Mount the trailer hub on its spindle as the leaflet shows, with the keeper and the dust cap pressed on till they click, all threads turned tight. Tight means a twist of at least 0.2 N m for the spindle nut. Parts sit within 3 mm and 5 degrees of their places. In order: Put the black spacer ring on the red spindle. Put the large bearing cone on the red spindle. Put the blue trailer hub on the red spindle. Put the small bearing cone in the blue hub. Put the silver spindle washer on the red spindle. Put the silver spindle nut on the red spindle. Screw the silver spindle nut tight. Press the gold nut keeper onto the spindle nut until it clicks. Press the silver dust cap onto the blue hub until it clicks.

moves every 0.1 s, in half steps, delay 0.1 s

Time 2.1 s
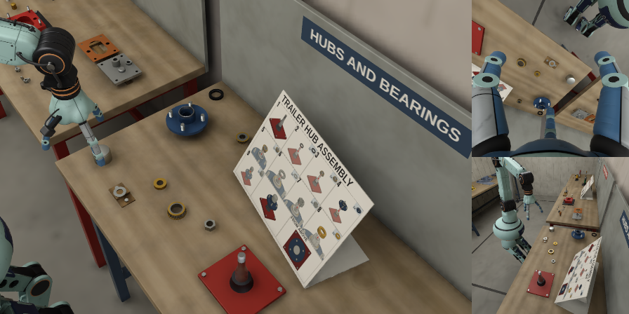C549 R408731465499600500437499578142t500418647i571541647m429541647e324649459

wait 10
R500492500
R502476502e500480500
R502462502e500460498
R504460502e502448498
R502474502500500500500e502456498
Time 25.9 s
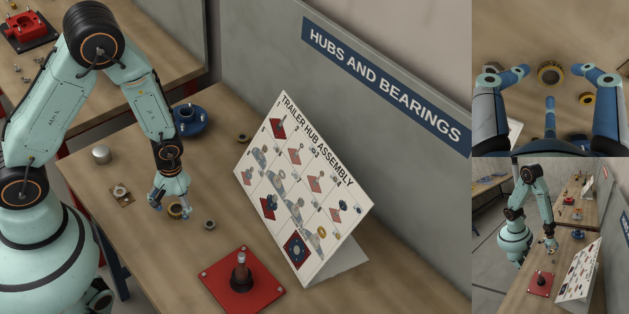C549 R455804472500600500441500580072t500456646i538522646m462522647e430659465

R498516500t500505500i496498500m505498500
R500510500t500504500i496498500m505497500
Rt500504500i496498500m505497500
Rt500504500i496497500m505497500
Rt500504500i496497500m505497500
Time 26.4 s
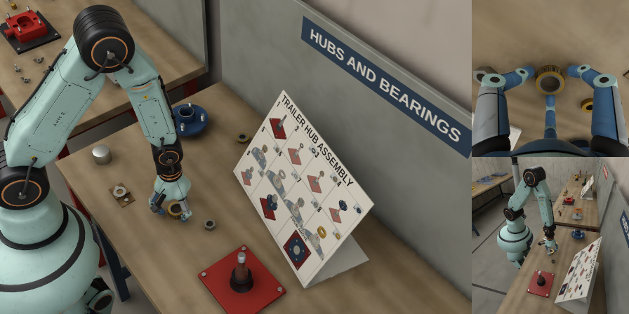C549 R454808472500600500441500580059t500463646i533519646m468519647e433662466

Rt500504500i496498500m505497500
Rt500504500i496498500m501499500
Rt500504500i496498500
Rt500499500i496498500
Rt500503499i496497499m506496498
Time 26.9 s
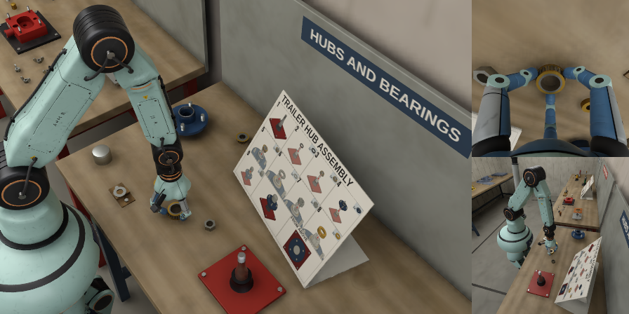C549 R454808472500600500441500580048t500468647i528516647m472516647e433662466

Rt500510497i489493496m515492495
Rt500516495i482489492m522488491
R500498500t500517494i480489491m521488490
R502484500t500516494
R504464494
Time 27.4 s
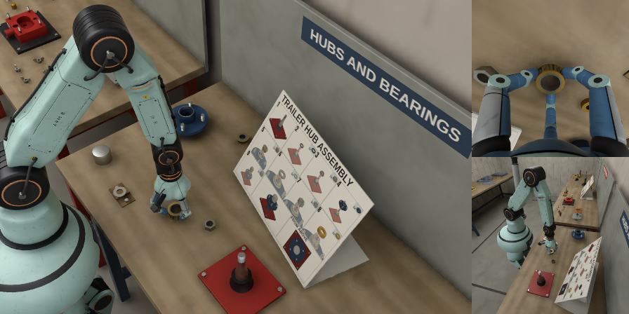C549 R454808472500600500441500580043t500470646i527514646m475515646e433661466

R518444476m519487491
R533430457
R545426443
R551428435
R555434429
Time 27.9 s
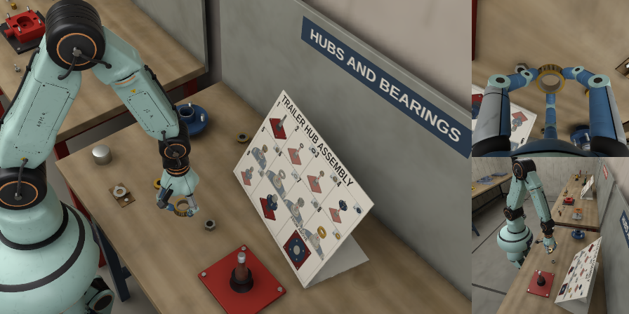C549 R462791462500600501441499580043t500470646i527514646m475515646e423652457

R557438427
R562440425i479491491m518487491
R560444425
R562448423
R564452421
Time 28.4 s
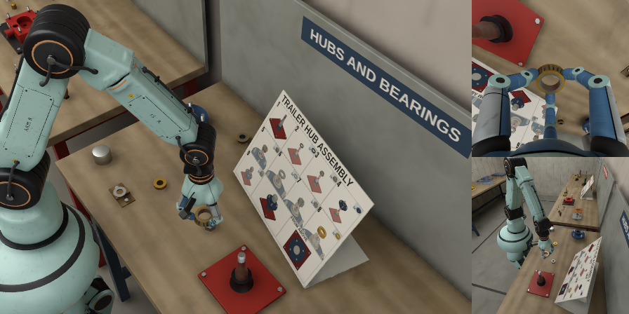C549 R478774442500600501441499580043t500470646i525515646m475514646e419649447

R564456419
R564464419498502500500i482489492m519489491
R560478425
R553494433
R535512455
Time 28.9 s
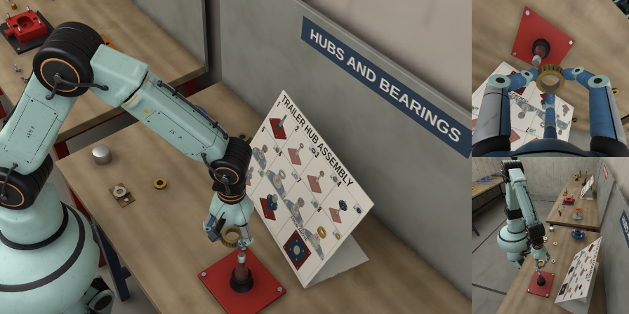C549 R495765421500600501441499581043t500470646i526515646m475514646e425652438

R518524476
R508518492
hold
hold
hold
